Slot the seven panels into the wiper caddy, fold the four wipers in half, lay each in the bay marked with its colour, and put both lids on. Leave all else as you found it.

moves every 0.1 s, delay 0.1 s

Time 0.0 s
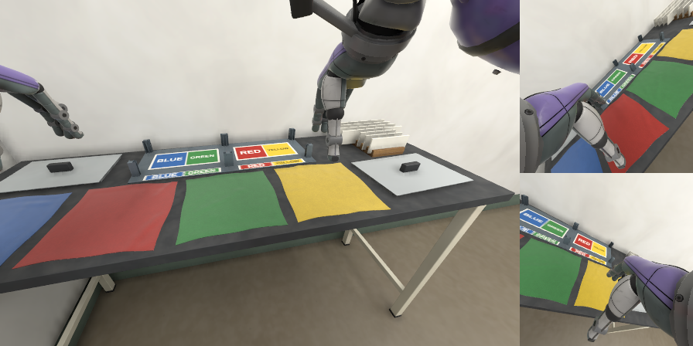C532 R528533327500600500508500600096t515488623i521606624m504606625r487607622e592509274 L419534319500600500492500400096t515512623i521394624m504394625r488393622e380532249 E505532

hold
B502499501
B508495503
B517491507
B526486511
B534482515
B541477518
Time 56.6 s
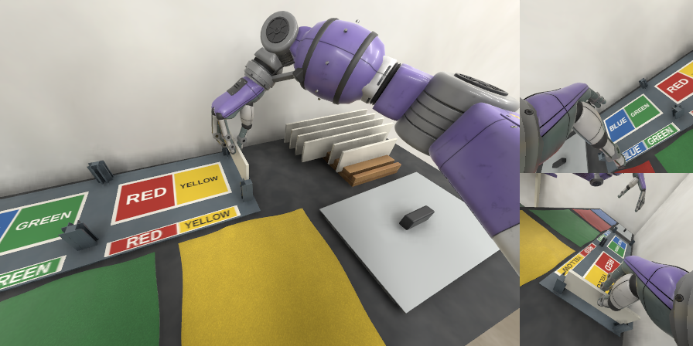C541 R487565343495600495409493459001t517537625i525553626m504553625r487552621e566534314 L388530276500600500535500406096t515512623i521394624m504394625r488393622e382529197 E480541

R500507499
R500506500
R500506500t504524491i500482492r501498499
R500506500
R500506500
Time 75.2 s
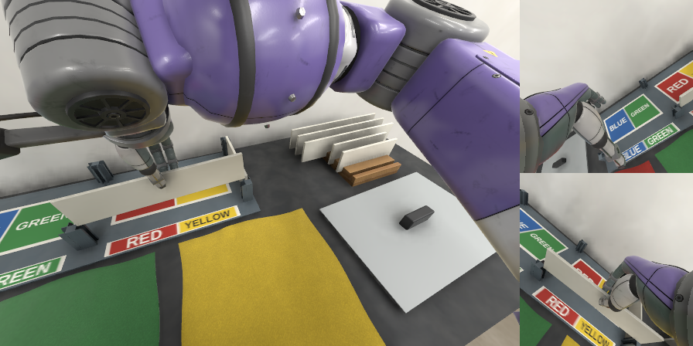C541 R460557309500600507452494588001t515538624i521555625m505553625r488552621e542516313 L388530276500600500535500406096t515512623i521394624m504394625r488393622e382529197 E480541

hold
R500500500
R500501500
R500502499499500500500
R500503499i499488495m500496498r500497498
R500503500
R500504500
R499504500
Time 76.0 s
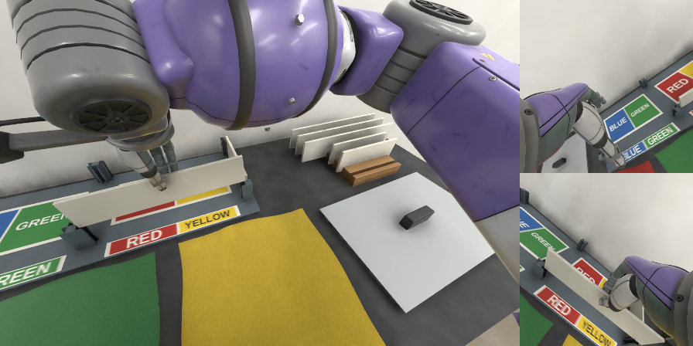C541 R460559308500600506452495588001t515539624i520555625m504553624r488552621e542516313 L388530276500600500535500406096t515512623i521394624m504394625r488393622e382529197 E480541

R499504499
R499503500500500501500
R501503500499500502500
R501504501499500502500
R501504500
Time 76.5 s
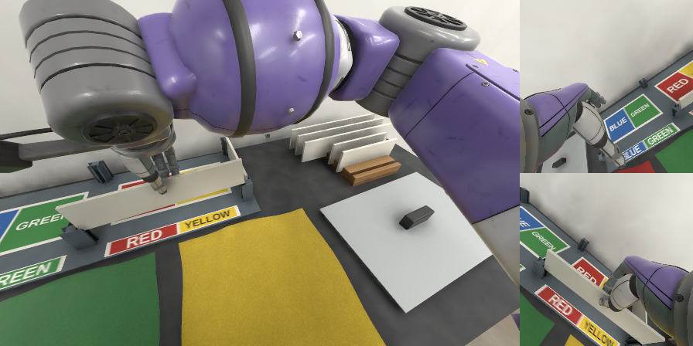C541 R460561308498600506452494588001t515539624i520555625m504554624r488552621e543518314 L388530276500600500535500406096t515512623i521394624m504394625r488393622e382529197 E480541

R501503500500500501500
R501502500
hold
hold
hold
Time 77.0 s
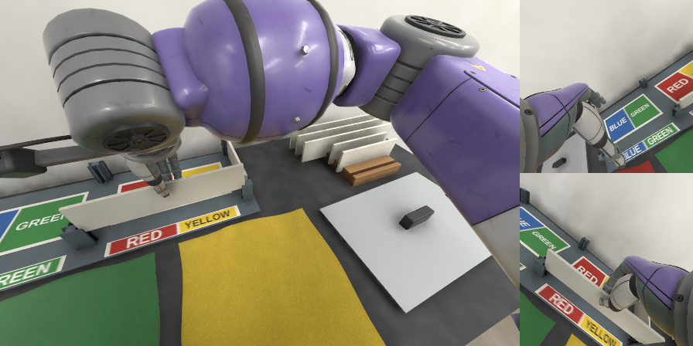C541 R460563308497600505452494588001t515539624i520555625m504554624r488552621e544519314 L388530276500600500535500406096t515512623i521394624m504394625r488393622e382529197 E480541

R500500500
hold
R500502500
R500503500499500501500
R500504500
R500504500500499501500
R500505500500499501500
R500506500
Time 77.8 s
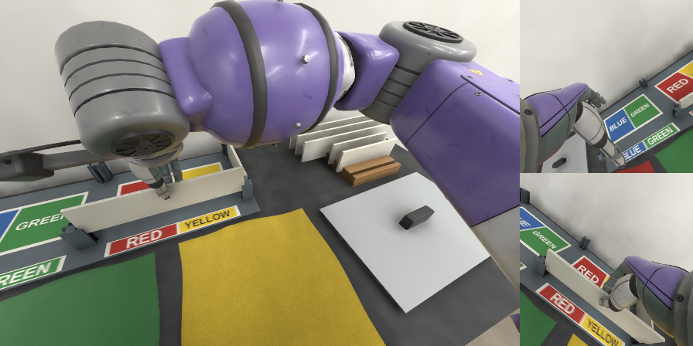C541 R460564308496600504452494588001t515539624i520555625m504554624r488552621e544521314 L388530276500600500535500406096t515512623i521394624m504394625r488393622e382529197 E480541

R500506500
R500506500
R500506500
R500506500
R500506500
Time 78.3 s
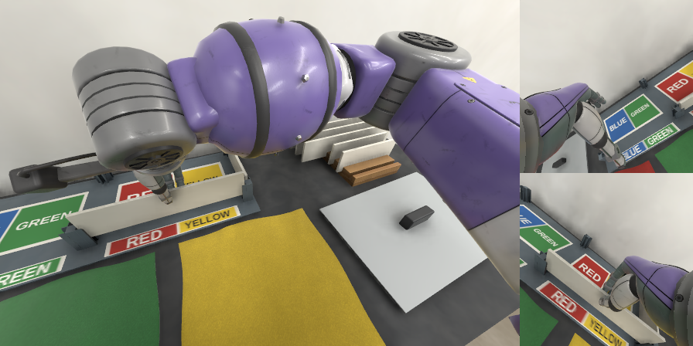C541 R460567308495600504452494587001t515539624i520555625m504554624r488552621e545523315 L388530276500600500535500406096t515512623i521394624m504394625r488393622e382529197 E480541

R500505500
R500505500
R500505500t498521491m500495498r501498499e500500500
R500506500
R500505500
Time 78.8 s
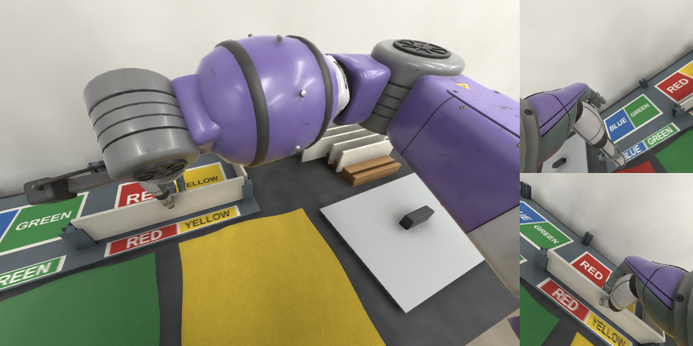C541 R460570308495600504452494587001t515539624i520555625m504554624r488552621e545525315 L388530276500600500535500406096t515512623i521394624m504394625r488393622e382529197 E480541

R500504500
R500502500
Rr500499499
R501502500
hold
R500502500
hold
R500500500
hold
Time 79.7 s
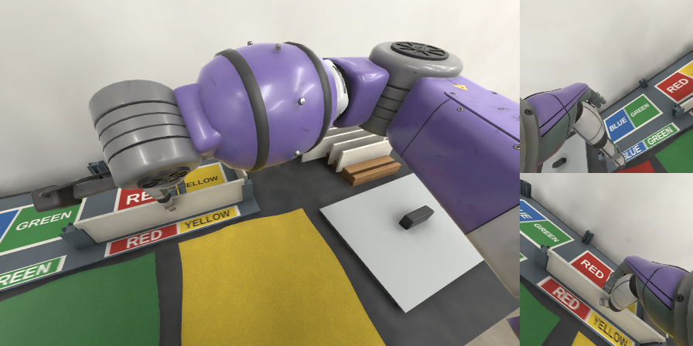C541 R460572308495600504452494587000t514539624i520555625m504553625r488552620e545525315 L388530276500600500535500406096t515512623i521394624m504394625r488393622e382529197 E480541

Rr500499500
hold
R500500500
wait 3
Rt499519493i500489496
Rt499509497i500495498m500498499
Rt500499500i500500499m500501500r500501500
Ri500501500
Rt500499500i500502500m500502500r500502500
Rt500498500i500502500m500502500r500503500
Rt500496500i500504500m500504500r500504500
Rm500504500r500506500
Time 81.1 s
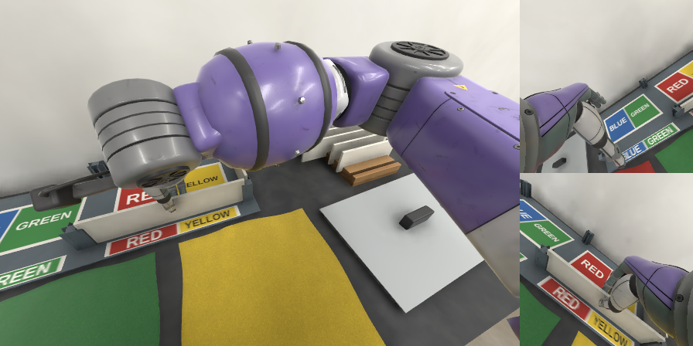C541 R460572308495600504452494587006t514536625i520557625m504556625r488555621e545525315 L388530276500600500535500406096t515512623i521394624m504394625r488393622e382529197 E480541

Ri501502500m500504500
Rr500503501
hold
hold
hold
R500497500
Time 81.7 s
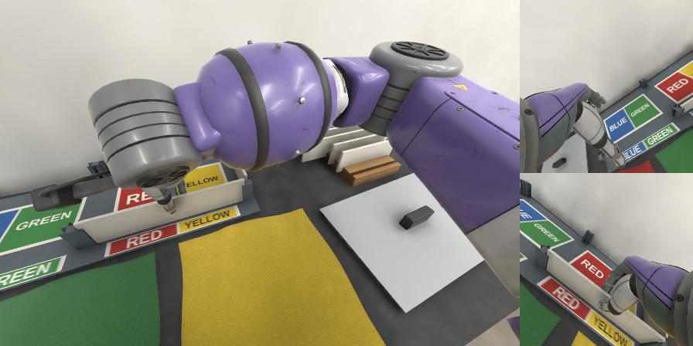C541 R460572308495600504452494587013t514533625i521560625m504561625r488561622e545525315 L388530276500600500535500406096t515512623i521394624m504394625r488393622e382529197 E480541

R500493500
R500487500
R500482501
R500481500
R500484500
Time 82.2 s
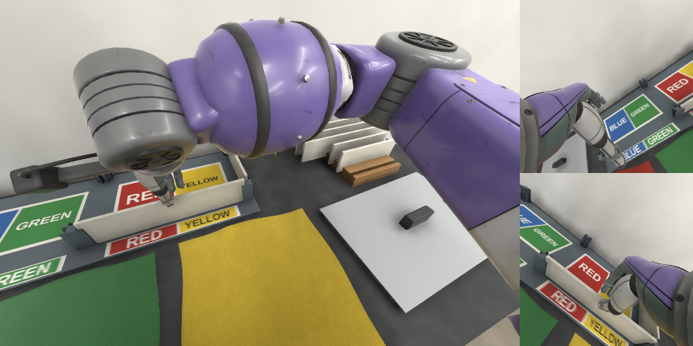C541 R460567308495600504452494587013t514533625i521560625m504561625r488561622e545523315 L388530276500600500535500406096t515512623i521394624m504394625r488393622e382529197 E480541

R500491500
R500495500
R500499500
hold
hold
R503500502
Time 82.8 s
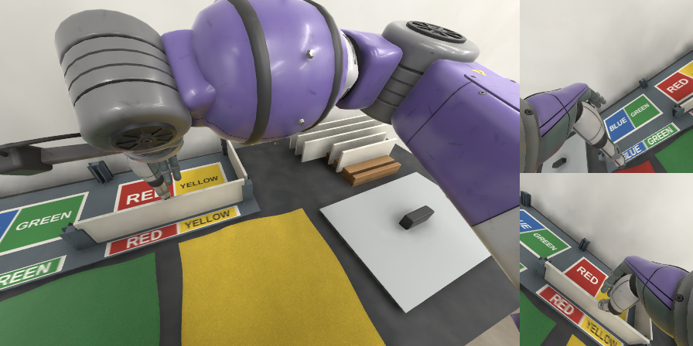C541 R460562308495600504452494587013t514533625i521560625m504561625r488561622e545521314 L388530276500600500535500406096t515512623i521394624m504394625r488393622e382529197 E480541

R507499505500501500500
R513498510
R518497514500502500500e522498500
R524495518501502500500e528498499
R530494523501502500500e534498497
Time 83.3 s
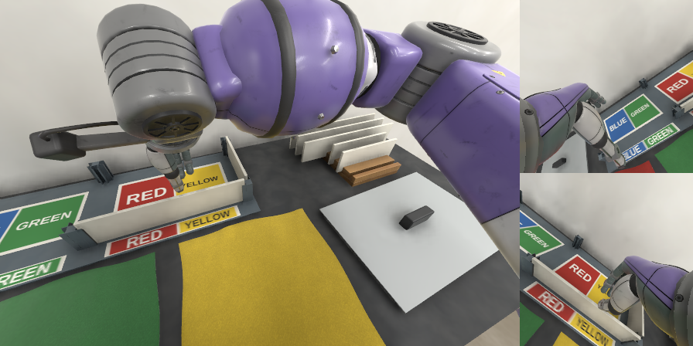C541 R466562313495600504454494588013t514533625i521560625m504561625r488561622e551521314 L388530276500600500535500406096t515512623i521394624m504394625r488393622e382529197 E480541

R535494526501503499500
R537493528501503499500
R536492528501503500500
R536494527500503500500
R536494527500503499500e535502489
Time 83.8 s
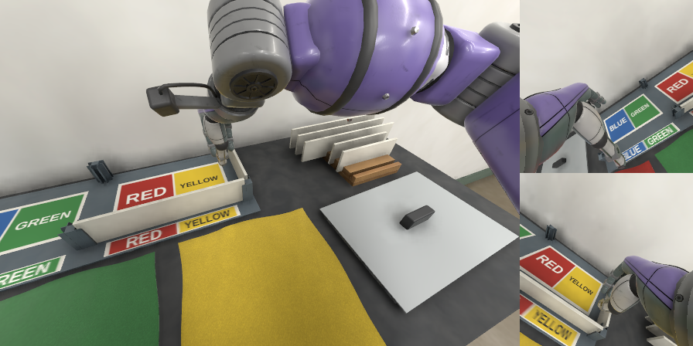C541 R482558325496600506457492590013t514533625i521560625m504561625r488561622e570521312 L388529276500600500535500406096t515512623i521394624m504394625r488393622e382529197 E480541

R537495528501503499500e535502487
R537496528e532503486
R537497528501502500500e531504485
R536499528500502500500
R536500528500502500500
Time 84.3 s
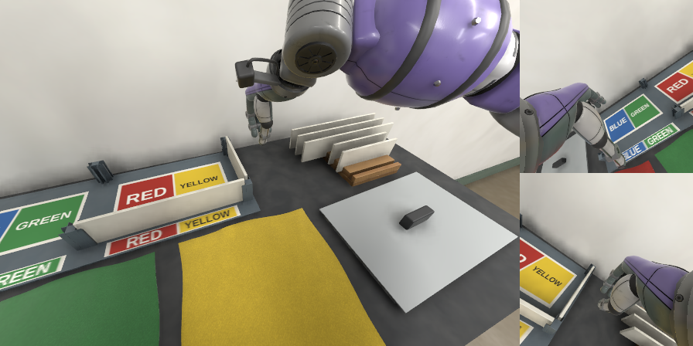C541 R503556341496600507462492592013t514533625i521560625m504561625r488561622e587523305 L388530276500600500535500406096t515512623i521394624m504394625r488393622e382529197 E480541

R536501528
R537501528501501500500
R537502528
R537503528
R536505528500501500500e515502488
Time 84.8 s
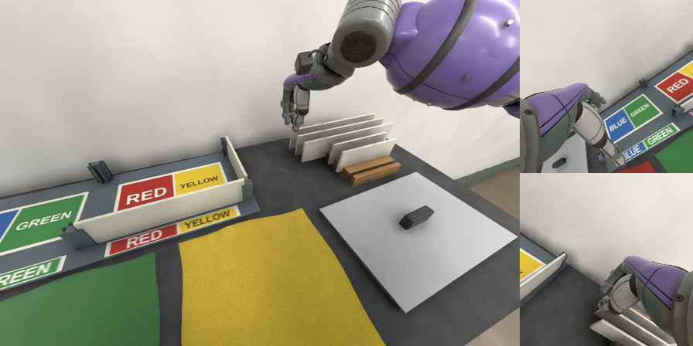C541 R520556354496600508463491592013t514533625i521560625m504561625r488561622e599527298 L388530276500600500535500406096t515512623i521394624m504394625r488393622e382529197 E480541

R536506528
R536506528
R537506528
R536507528
R535506527
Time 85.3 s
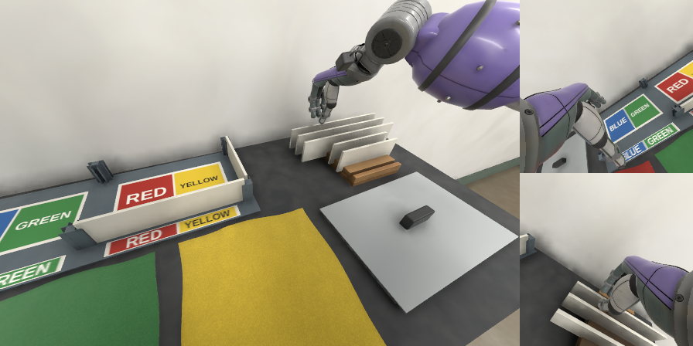C541 R538559369496600508464492593013t514533625i521560625m504561625r488561622e604529293 L388529276500600500535500406096t515512623i521394624m504394625r488393622e382529197 E480541

R530506523
R526504519
R519503515
R513503510
R507502506
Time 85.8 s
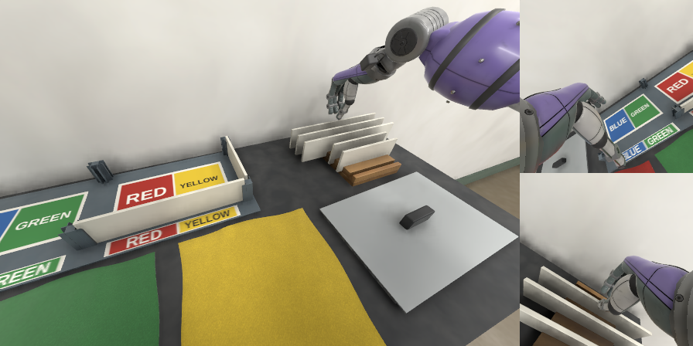C541 R554562380496600508464492593013t514533625i521560625m504561625r488561622e605530293 L388529276500600500535500406096t515512623i521394624m504394625r488393622e382529197 E480541

hold
hold
hold
hold
R500501500
R499503500
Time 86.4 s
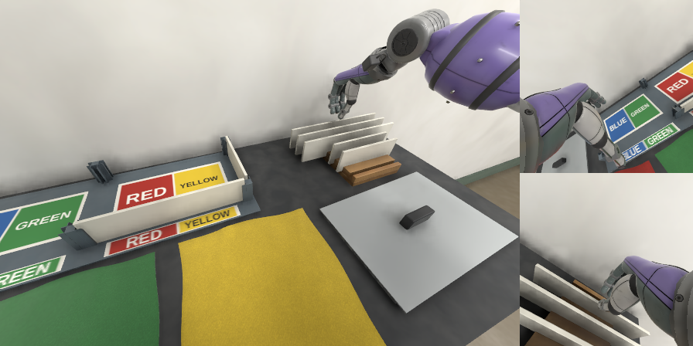C541 R555562381497600508464491593013t514533625i521560625m504561625r488561622e605531293 L388530276500600500535500406096t515512623i521394624m504394625r488393622e382529197 E480541

R499505500500500499500
R500506499e501498499
R500506499
R500506500
R500506500
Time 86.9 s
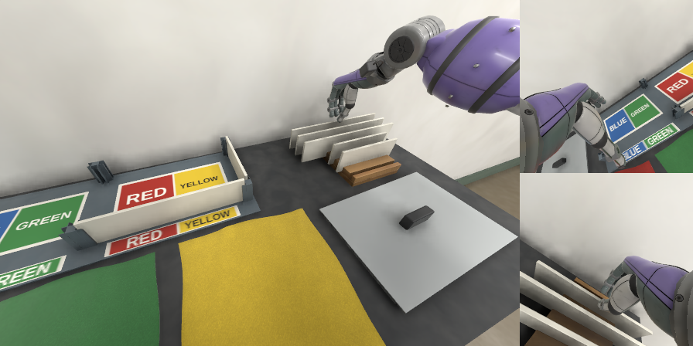C541 R555565381497600508464492593013t514533625i521560625m504561625r488561622e605531293 L388530276500600500535500406096t515512623i521394624m504394625r488393622e382529197 E480541

R500506500
R500506500
R500506500
R500506500
R500506500
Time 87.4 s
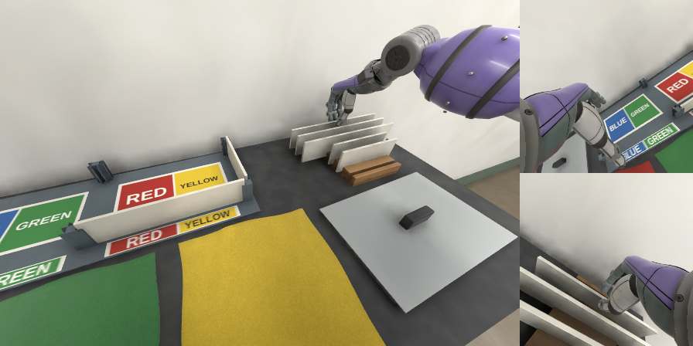C541 R555568381497600508464492593013t514533625i521560625m504561625r488561622e605532293 L388530276500600500535500406096t515512623i521394624m504394625r488393622e382529197 E480541

R500506500
R500504500
R500503500
hold
hold
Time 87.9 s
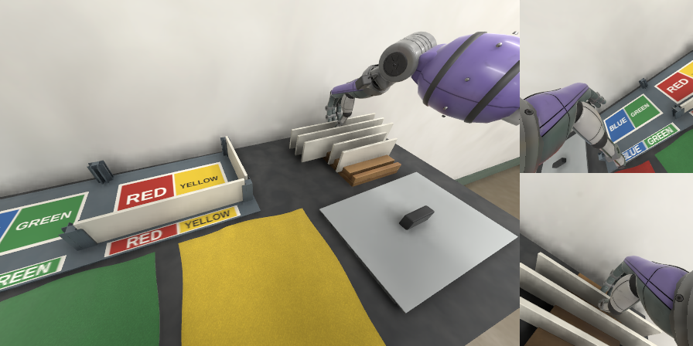C541 R555570381497600508464492593013t514533625i521560625m504561625r488561622e605532293 L388530276500600500535500406096t515512623i521394624m504394625r488393622e382529197 E480541

hold
R501500500t501507499i500496500m500496500r500494500
hold
R501501500t500506500i500496500m500496500r500494500
Rt500499500i500496500m500496500r500499499
Ri500496500m500496500
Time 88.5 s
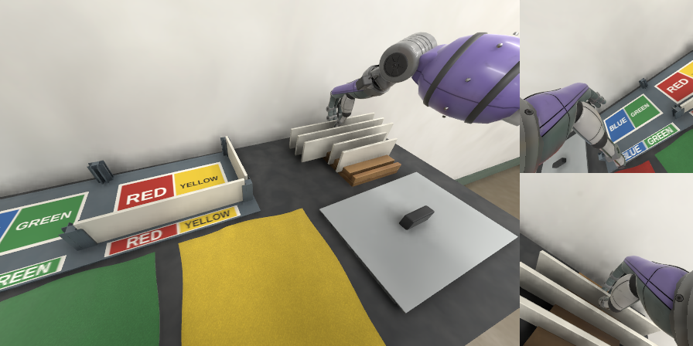C541 R555570381497600508464492593004t515537625i521557625m504557625r488556622e605532292 L388530276500600500535500406096t515512623i521394624m504394625r488393622e382529197 E480541

Ri500495500m500495500
R501500500t500502500i500499500m500501500
Rt501511497i500497498m500500499
Rt502520493i499493496m500498498r500499500
Rt502522491i499489495m501494497r500498499
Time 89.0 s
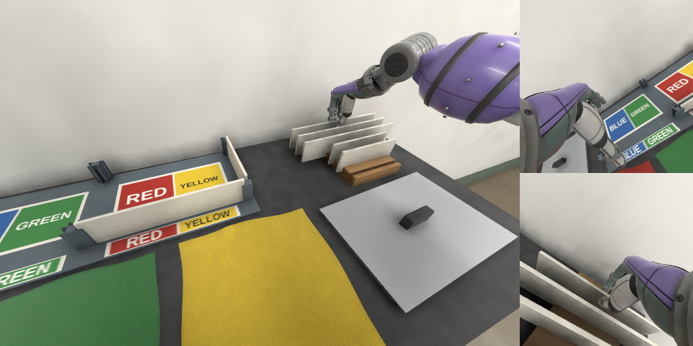C541 R555570381497600508464492593002t515537624i521555625m504555625r488556621e606532292 L388530276500600500535500406096t515512623i521394624m504394625r488393622e382529197 E480541

Rt502520492i499488495
Rm501493497r500497499
hold
hold
R499498500
R499496500
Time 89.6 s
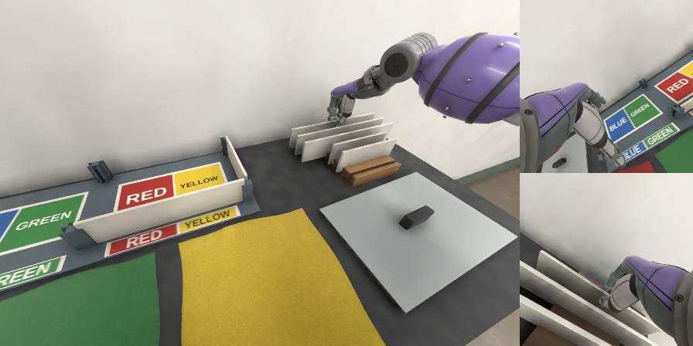C541 R555571381497600508464492593001t515539624i520554625m505555625r487555621e606532292 L388530276500600500535500406096t515512623i521394624m504394625r488393622e382529197 E480541

R500492500
R500490500
R500488500
R500488500
R500491500
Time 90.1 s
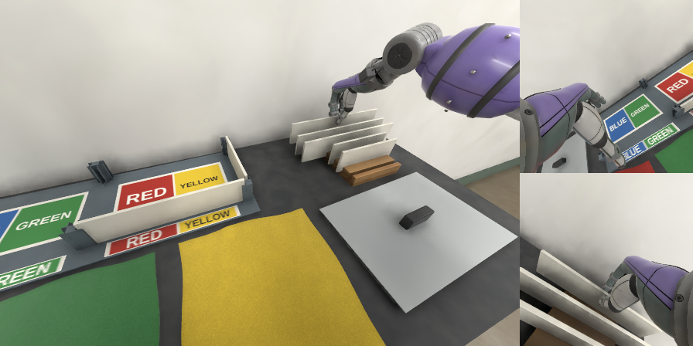C541 R555566381497600508464492593001t515539624i520554625m505555625r487555621e605532292 L388530276500600500535500406096t515512623i521394624m504394625r488393622e382529197 E480541

R500494500
hold
hold
hold
R500495500
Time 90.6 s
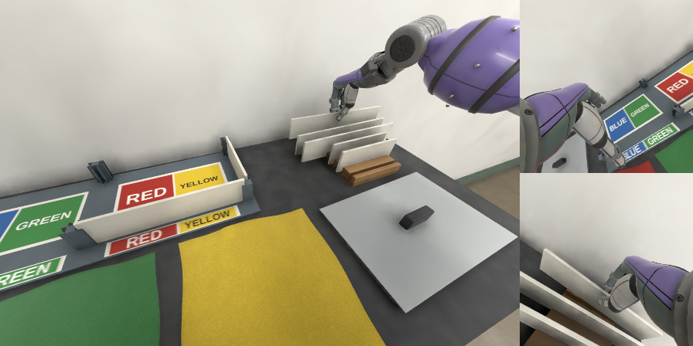C541 R555564381497600508464492593001t515539624i520554625m505554625r487554621e605531293 L388530276500600500535500406096t515512623i521394624m504394625r488393622e382529197 E480541

R500489500
R500482500
R500476500
R499470499
R496467498e496486504
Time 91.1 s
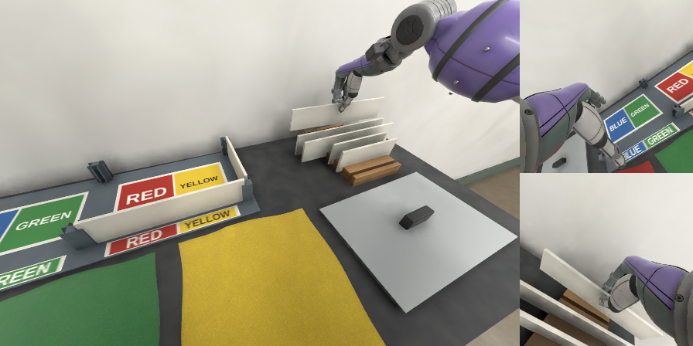C541 R555557381497600508464492593001t515539624i520554625m505554625r487554621e604529293 L388530276500600500535500406096t515512623i521394624m504394625r488393622e382529197 E480541

R484475495
R471488491501499500500
R463497488t501519492
R461498488501499501500
R460499488501499501500
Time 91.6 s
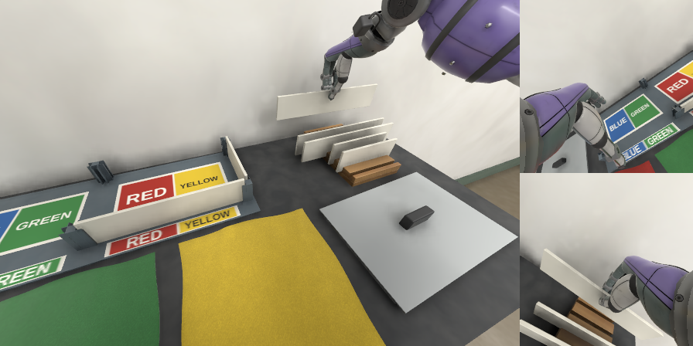C541 R543548377497600509463491592001t515539624i520554625m505554625r487554621e601525296 L388530276500600500535500406096t515512623i521394624m504394625r488393622e382529197 E480541

R460500487
R459500487501499500500
R459500487501499501500e485494511
R460500487501498501500
R460499487
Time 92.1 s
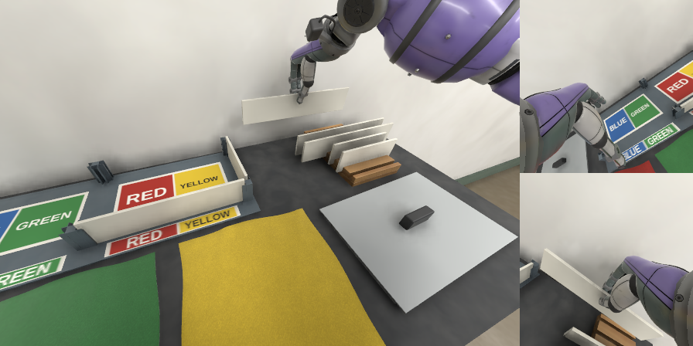C541 R522548371496599511462489592001t515539624i520555625m505554625r487554621e594524301 L388530276500600500535500406096t515512623i521394624m504394625r488393622e382529197 E480541

R460499487
R459499487501499501500
R459500487t500518493r501498499e478494511
R460500487501499501500
R459499487501499500500
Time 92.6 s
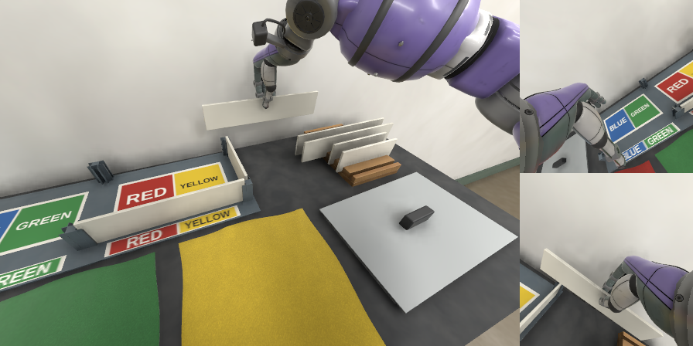C541 R501548364494599512460487591001t515539624i520554625m505554625r488554621e583522307 L388530276500600500535500406096t515512623i521394624m504394625r488393622e382529197 E480541

R460500487501499500500
R459500487501499501500
R460500487501499501500r500499500e470494508
R461499488e469493506
R460499487501499501500e467494505
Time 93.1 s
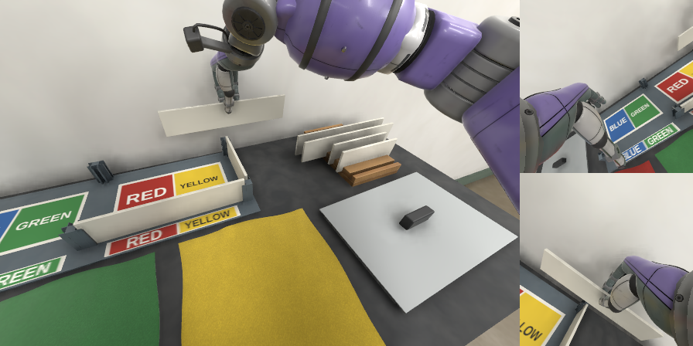C541 R483548358494599513459485590001t515539624i520554625m505554625r488554621e568520312 L388530276500600500535500406096t515512623i521394624m504394625r488393622e382529197 E480541

R460500487501498501500e466495505
R460500488
R460499487501499500500
R460500487501499501500
R463504490
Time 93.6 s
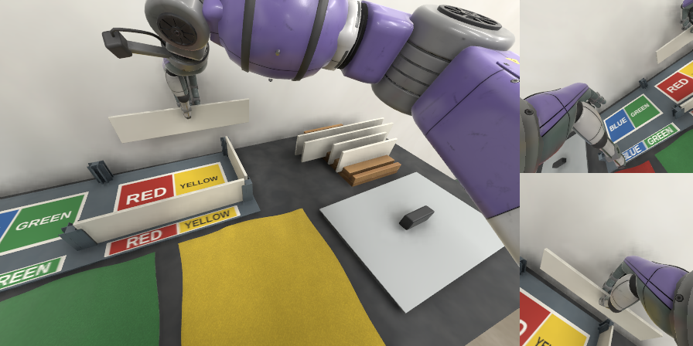C541 R460548351493599515457484589001t515539624i520554625m505554625r488554621e550517314 L388530276500600500535500406096t515512623i521394624m504394625r488393622e382529197 E480541

R467508493501499501500
R474514496e475502498
R482516500501500500500e485503498
R489514501e490505499
R493510501 Le500501501
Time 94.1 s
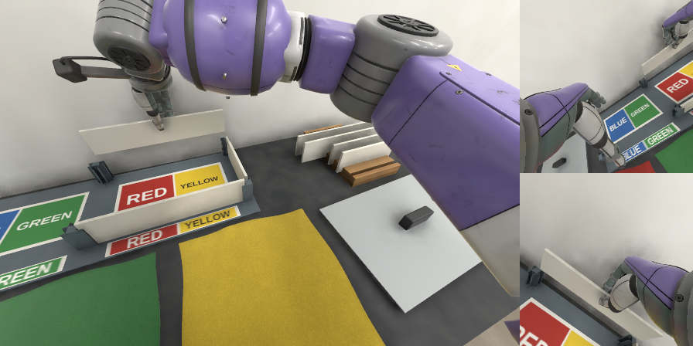C541 R446555349492598516456482588001t515539624i520554625m505554625r488554621e537519313 L388530276500600500535500406096t515512623i521394624m504394625r488393622e382529197 E480541

R496506501
hold
R500498500
hold
hold
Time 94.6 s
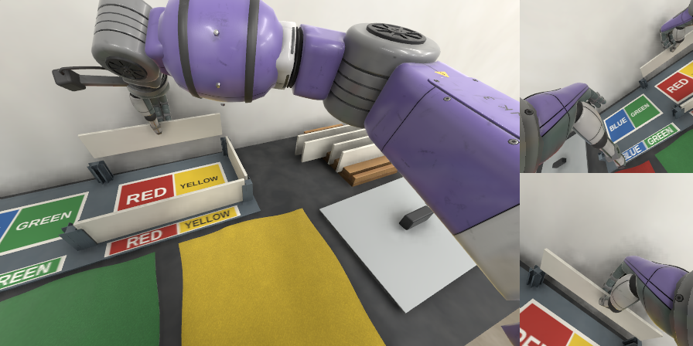C541 R444556349492598516456482588001t515539624i520554625m505554625r488554621e535521313 L388530276500600500535500406096t515512623i521394624m504394625r488393622e382529197 E480541

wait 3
R500500500500500499500
R500501500
R500501500500501499500
R500502500501501499500
R500502500501501498500
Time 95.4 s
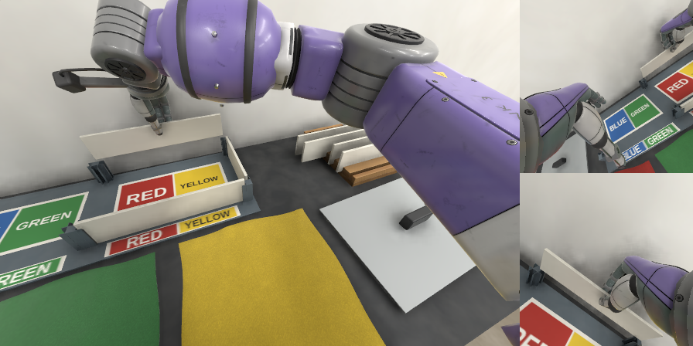C541 R445557349493598516457483588001t515539624i520554625m505554625r488554621e534521313 L388530276500600500535500406096t515512623i521394624m504394625r488393622e382529197 E480541

R500502500
R500502501501500498500
R500504501
R500505500
R500505500
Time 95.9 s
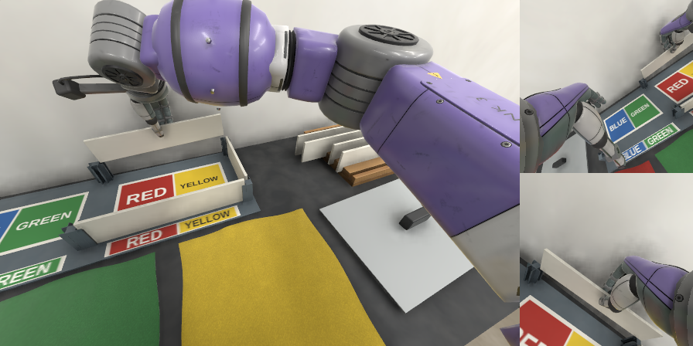C541 R445559349496598518456483588001t515539624i520554625m505554625r488554621e533521313 L388530276500600500535500406096t515512623i521394624m504394625r488393622e382529197 E480541

R499504500
R498503499
R498503499
R499503499499500501500
R501504500499500502500
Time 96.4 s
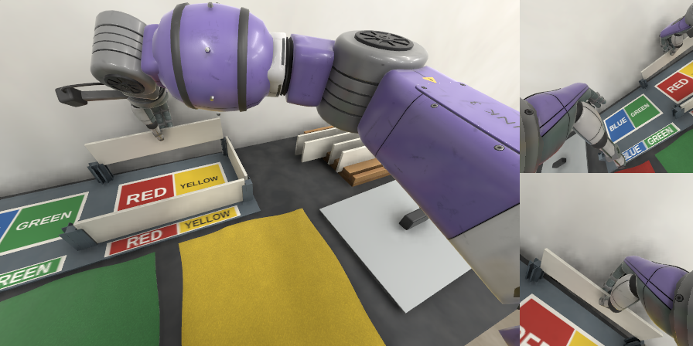C541 R444561349496598518456483588001t515539624i520554625m505554625r488554621e533522313 L388530276500600500535500406096t515512623i521394624m504394625r488393622e382529197 E480541

R501504500499500502500
R501504501500500502500
R501502501
R501502500500500501500
R501502500
